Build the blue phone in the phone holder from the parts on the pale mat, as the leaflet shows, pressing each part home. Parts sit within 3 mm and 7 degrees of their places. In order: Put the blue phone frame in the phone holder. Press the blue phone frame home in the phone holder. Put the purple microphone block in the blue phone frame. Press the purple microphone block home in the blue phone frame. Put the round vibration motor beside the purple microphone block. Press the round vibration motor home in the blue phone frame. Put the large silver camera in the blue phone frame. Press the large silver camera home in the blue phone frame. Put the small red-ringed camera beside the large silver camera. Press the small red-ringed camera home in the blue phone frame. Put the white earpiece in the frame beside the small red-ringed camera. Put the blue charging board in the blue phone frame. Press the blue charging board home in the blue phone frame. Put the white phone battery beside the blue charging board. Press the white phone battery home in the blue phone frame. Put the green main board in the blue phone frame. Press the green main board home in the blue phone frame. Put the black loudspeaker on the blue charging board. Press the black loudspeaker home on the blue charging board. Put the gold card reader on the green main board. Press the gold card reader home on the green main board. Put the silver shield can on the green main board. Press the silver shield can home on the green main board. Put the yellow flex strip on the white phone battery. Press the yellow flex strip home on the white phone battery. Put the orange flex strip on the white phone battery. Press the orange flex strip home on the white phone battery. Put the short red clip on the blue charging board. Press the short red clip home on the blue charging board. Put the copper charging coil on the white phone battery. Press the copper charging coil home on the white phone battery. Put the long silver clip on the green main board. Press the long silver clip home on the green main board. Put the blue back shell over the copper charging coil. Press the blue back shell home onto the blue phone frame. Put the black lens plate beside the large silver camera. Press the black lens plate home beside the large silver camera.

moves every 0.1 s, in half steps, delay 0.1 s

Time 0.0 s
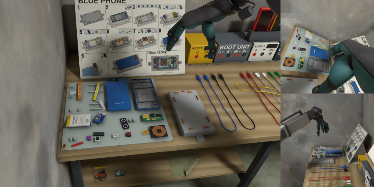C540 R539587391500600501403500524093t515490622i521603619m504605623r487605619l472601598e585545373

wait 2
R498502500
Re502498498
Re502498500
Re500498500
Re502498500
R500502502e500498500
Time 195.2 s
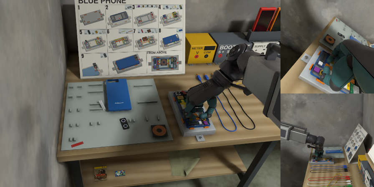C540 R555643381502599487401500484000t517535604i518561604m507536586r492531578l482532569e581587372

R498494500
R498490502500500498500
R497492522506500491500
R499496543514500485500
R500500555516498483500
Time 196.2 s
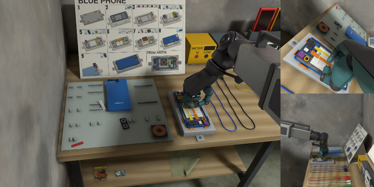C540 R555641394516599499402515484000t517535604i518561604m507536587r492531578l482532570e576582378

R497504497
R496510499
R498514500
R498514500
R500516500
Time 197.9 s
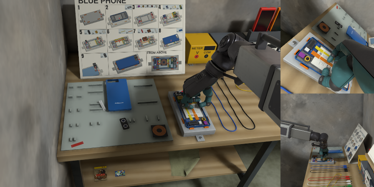C540 R554641393515599499402515484013t517526604i516574609m507536587r492531578l482532570e575582378

R436470475502492502500t500496500i499508499
R417482467501490504500i501494497
R404492460501488504500i502490497
R402498460501488506500i501492498
R402500460501488506500
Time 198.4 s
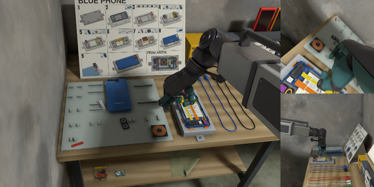C540 R535636386513599501404513476019t517522604i516576606m507536587r492531578l482532570e562578373

R402500460499488506500
R400500459499488506500
R400500461501488506500i500500499
R402500462501488506500
R402498462498488508500
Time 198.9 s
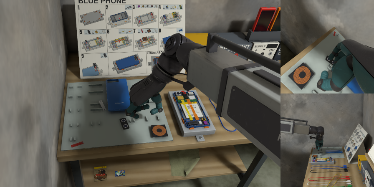C540 R507637374508600503407508464017t517522604i517573605m507536587r492531578l482532570e537579364

R400500461498488508500
R400500461501488506500
R400500461501488506500
R402500462499488506500
R404500462498488508500
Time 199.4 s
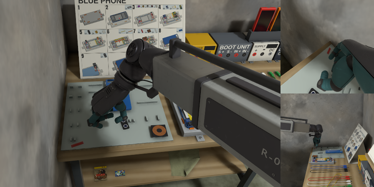C540 R481637363503600503411504454017t517522604i517573605m507536587r492531578l482532570e516580358

R407504465498490508500
R428516474499492506500
R451528483499494504500
R475530492
R491524496
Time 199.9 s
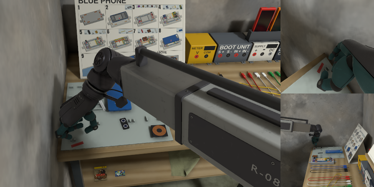C540 R465641357499600502415500448017t517522604i517573605m507536587r492531578l482532570e502585355

R498514500
hold
hold
hold
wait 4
R500510500
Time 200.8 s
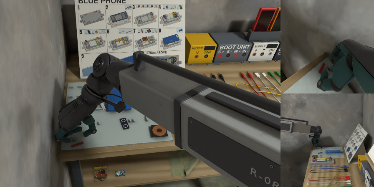C540 R465643357498600502415500448017t517522604i517573605m507536587r492531578l482532570e503586355

R500520500
R500524500
R498522500
R498518500
R498514500
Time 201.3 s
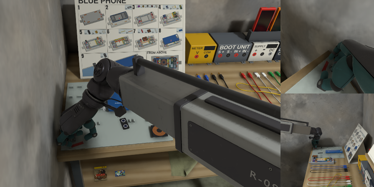C540 R465648357499600502415500448017t517522604i517573605m507536587r492531578l482532570e503591355

R500512500
R500508500
hold
R498504500t500502500i500499501
Rt500505500i500496501
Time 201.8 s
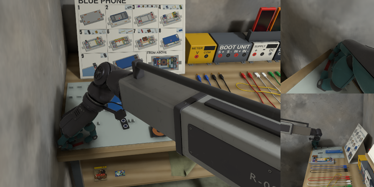C540 R465649357498600502415499448017t517522604i517574605m507536587r492531578l482532570e503592355

hold
Ri500495500
Ri501495500
Rt500499500i500499500
Rt500500499i500497499m500499498r500500497l501500499
Rm500498496r500499496l501500497
Rm500498496r500499496l501499496
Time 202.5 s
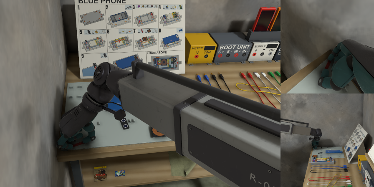C540 R465649357498600502415499448011t517527604i517571605m507536586r492531577l482532569e502592355

Ri500497500m500499496r500499496l501499497
Rm500499497r500499496l501500497
Rm500500497r500499496l501500498
Ri500497500m500500497r500500497
Rt500501500m500500498
Rr500500498
hold
Ri500497500
hold
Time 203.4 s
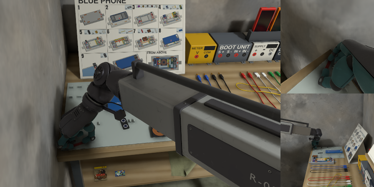C540 R465649357498600502415499448008t517528603i517569605m507534579r492530571l483531564e502592355

hold
Rt500501500
hold
hold
R502494500
R504480501i501497500
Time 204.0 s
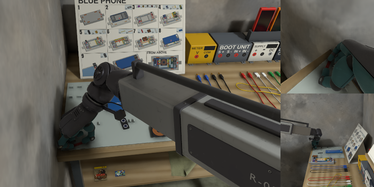C540 R465649357498600502415500448006t517529603i518567605m507534579r492530571l483531564e503592355

R513458505500502500500t501501500
R531444509500504500500t501499501i500500501m500501504r499501503l500501504
R556446515500506500500
R578460519500510498500r500501503
R589478522500512498500m500501503r500501503l500501502
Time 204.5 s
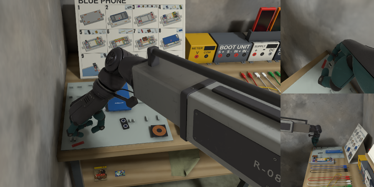C540 R476637360498600502412500452007t518529604i518567606m507535582r492531575l482532567e514581356

R593492525498512500500i500500499m500501503r500501503l500501502
R593500525498512500500m499501503l500501502
R593502525500512498500m499501503l500500503
R593502525500512498500
R593502525500512498500
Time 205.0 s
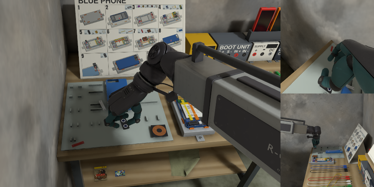C540 R501636366498600502407499463008t518529604i518567605m506536586r492532578l482532570e537580357

R593502525500512498500
R593502525500510498500
R593500525500510498500
R593500525500512498500
R593502525498512498500
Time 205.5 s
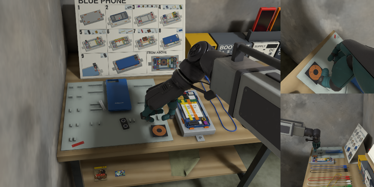C540 R527636373498600502404499473008t518529604i518567605m506536587r492532578l482532570e559580360

R593502525498512498500
R593500525500512498500
R587500523500512498500
R569506520500508498500
R550510515500506498500
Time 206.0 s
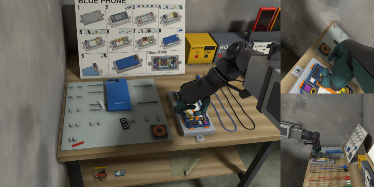C540 R550637379498600502402499483008t518529604i518567605m506536587r492532578l482532570e578580362

R525512508
R508514502
hold
hold
hold
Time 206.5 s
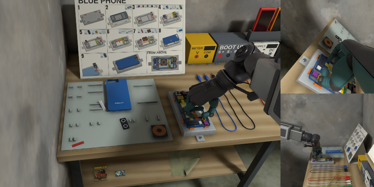C540 R553639380499600502401499484008t518529604i518567605m506536587r492532578l482532570e581582363

hold
hold
R496500499
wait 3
R498494500t499496500i499504501
R494488499t499493501i499507500
R479486495500498500500t499495500
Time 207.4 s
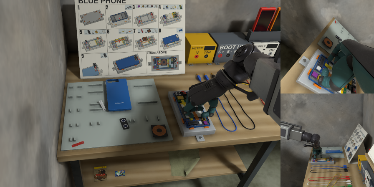C540 R553638380499600502401499484011t517526604i518569605m506536587r492532578l482532570e581581363

R459490491498496500500
R432494483498492500500
R409498478498490500500
R395498475498490500500
R391498474496490501500
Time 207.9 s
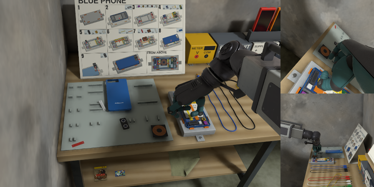C540 R537637376500600501402500478017t517523604i517574605m506536587r492532578l482532570e565580361

R391498474496488501500
R391500474498488502500
R390500471498488502500
R390498471496490501500
R391498474496490501500
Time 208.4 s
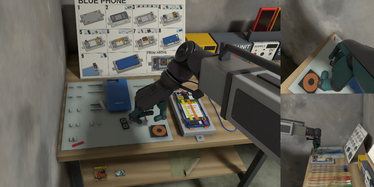C540 R509637368501600498405500468017t517523604i517574605m506536587r492532578l482532570e540580360

R391500474498488502500
R391500474498488502500
R391500474496490501500
R393502474496490501500
R399504475498490502500
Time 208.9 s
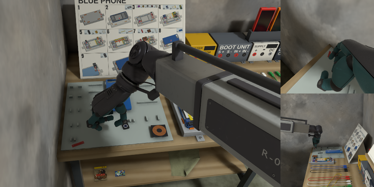C540 R481636361501600495409499459017t517523604i517574605m506536587r492532578l482532570e514581358

R418516480498492502500
R443528487498494502500
R471530493
R490524498
R498514500
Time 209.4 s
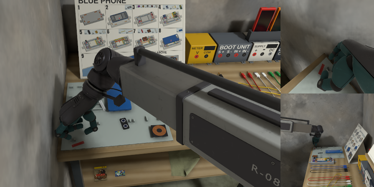C540 R465642357502600493412498453017t517523604i517574605m506536587r492532578l482532570e502586358

hold
hold
hold
R498508500
R498518500
R498524500
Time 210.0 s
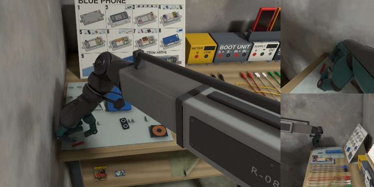C540 R465643357501600493411498454017t517523604i517574605m506536587r492532578l482532570e503588358

R500522500
R500518500
R498514500
R498512500
R500508500
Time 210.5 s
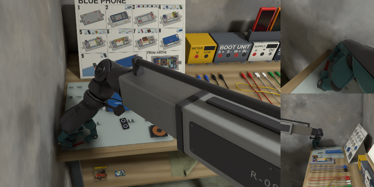C540 R465649357501600493411498454017t517523604i517574605m506536587r492532578l482532570e502593358

R500504500
hold
Rt500503500i500497500
Rt501505500i500495500
R498502502
Ri501496500
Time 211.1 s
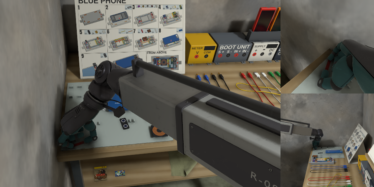C540 R465650357501600493411498454012t517526604i517570605m506536587r492532578l482532570e502593358

hold
Rt499498500i500499500
Rt500499499i500498499m500499497r500499497l501500498
Rm501498496r500499496l501499497
Rt500501500i500497499m501498496r500499496l501499496
Rt500502500m500499496r500499496l501499497
Rr500499496l501500497
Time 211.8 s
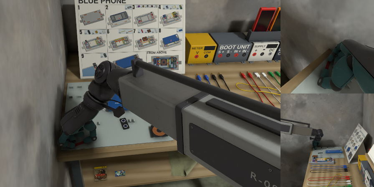C540 R465650357501600493411498454009t517527603i518567604m507534583r492531575l483531566e502593358

Rt500502500i500498500m500500497r500499496
Rt500502500
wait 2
R500502500i500501500m500500501r499500500l500500502
Rm500500502r500500501l500500503
Rm500501503r500500502
Ri500501501m500501503l501501503
Rt500499501r500501501
Rm500501502l500501502
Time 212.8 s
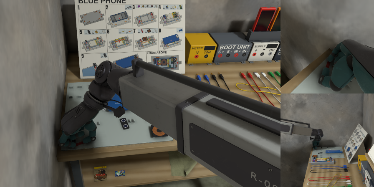C540 R465650357501600493411498454005t517530603i518565604m507535583r492531575l483531567e503593358

Rt500498501i499503501m500501502r500500501l500501502
Rt500495502i499506501m499501503r499500502l500501502
Rt499493501i499507501r499501502l500501502
Rt499494501i499507501m500501502r500501502l500500502
Rt499494501
Rt500496501
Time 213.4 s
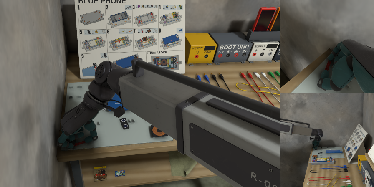C540 R465650357501600493411498454016t516524604i517573605m506536586r491532578l482532570e503593358

Rm500500501l500500501
Rt501496500
R500498500
R500490500
R500478500t500499500
R498470500t500501500i500499500
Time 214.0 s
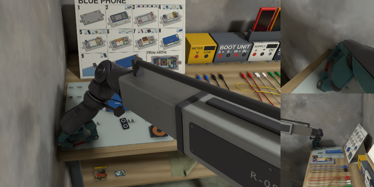C540 R465648357501600493411498454019t517521605i517574606m506536587r492532578l482532570e503591358

R498472500
R498480502
hold
hold
R498500500
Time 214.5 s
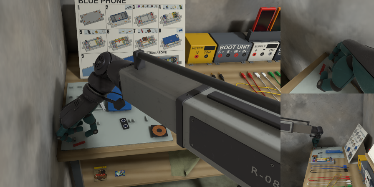C540 R465643357501600493411498454018t517522605i517573606m506536587r492532578l482532570e503587358

hold
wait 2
R502500500
R504500501
R504502501
R504502501
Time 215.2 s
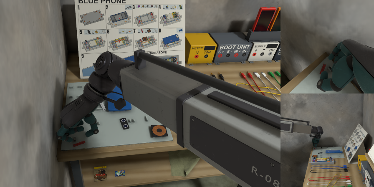C540 R466643357501600493411498454018t517522605i517573606m506536587r492532578l482532570e503587358

hold
hold
hold
R498508502
R496518501
R496522499
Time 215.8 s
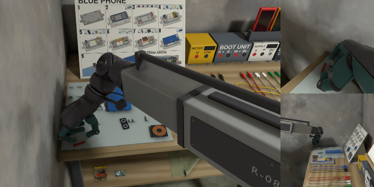C540 R466645357501600493411498454018t517522605i517573606m506536587r492532578l482532570e503589358

R496522499
R498518502
R498516502
R500512500
R500508500
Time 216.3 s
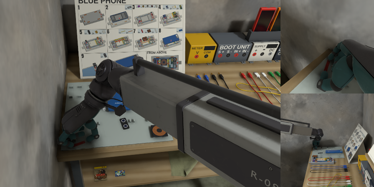C540 R466649357501600493411498454018t517522605i517573606m506536587r492532578l482532570e503593359

R498504500
R498504500t500501500i500498500
Rt500505500i500495500
hold
Ri501496500
Rt500503500
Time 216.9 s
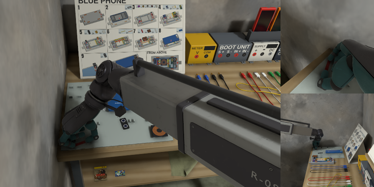C540 R466649357501600493411498454012t517525604i518568606m506536587r492532578l482532570e503593359

Rt500503500
Rt500499499i500498499
Rt500501499i500497498m500499497r500499497l501500498
Rm500498496r500499496l501499497
Ri500497499m500498496r500499496l501499496
Rm500498496r500499496l501500497
Rm500499496r500499496l501500497
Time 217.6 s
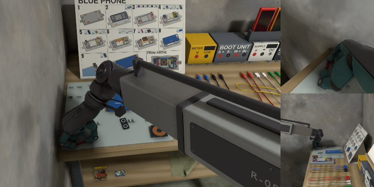C540 R466650357501600493411498454011t517525604i517568605m507534583r492531575l482531567e503593359

hold
R498500500m500500498r500500497
R498492500
R502480500
R516460503500502500500
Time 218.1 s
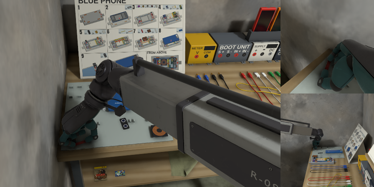C540 R466648357501600493411498453011t517525604i517568605m507534579r492530571l483531564e503591358

R535444508500504500500
R562446516500506500500
R585460521500510500500
R599478526500512500500
R605492527498510498500
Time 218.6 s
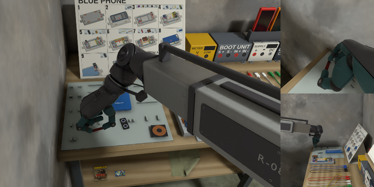C540 R484636362500600494408497460011t517525604i517568605m507534579r492530571l483531564e521581359

R607500528498510498500
R605502527500512498500
R605502525500512498500
R605502527500510498500
R605504527500510498500
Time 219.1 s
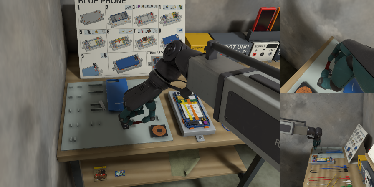C540 R512636369499600493405497470011t517525604i517568605m507534579r492530571l483531564e546581362

R605502527500510498500
R607502528498512498500
R605502527498512498500
R605502527500512498500
R599502526500510498500
